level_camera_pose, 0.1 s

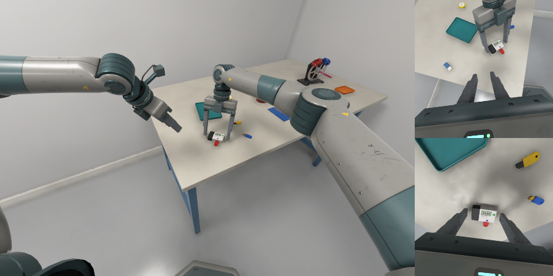R 42 501 528, -9 96 -25, 94 0 -33, 96. L -124 382 451, 31 88 36, 76 0 -65, 38. Camera 1324, 0 70 71, 100 0 0
R511625382491596475594500467096 L469595363531588536576500435038

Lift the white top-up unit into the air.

R511626382491596475594500467096
